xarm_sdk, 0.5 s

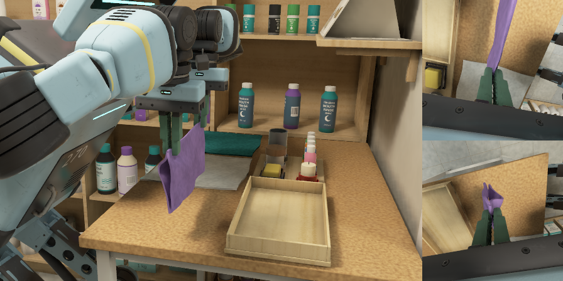R 399 -203 177, -2 8 -100, -100 1 2, 6. L 401 4 177, 0 -9 -100, -100 0 0, 4. Base. Camera 620 -892 397, -20 94 -27, 98 22 2
right.set_servo_cartesian([398.7, -202.5, 177.4, 179.0, 4.4, -90.6])
right.set_gripper_position(45)
left.set_servo_cartesian([400.6, 3.8, 177.4, 179.8, -5.4, -89.9])
left.set_gripper_position(33)
base.move(0.0, 0.0, 0.0)

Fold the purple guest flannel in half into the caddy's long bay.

right.set_servo_cartesian([400.4, -202.5, 178.2, 179.1, 4.3, -90.7])
right.set_gripper_position(56)
left.set_servo_cartesian([401.8, 4.4, 178.6, 179.9, -5.3, -89.8])
left.set_gripper_position(12)
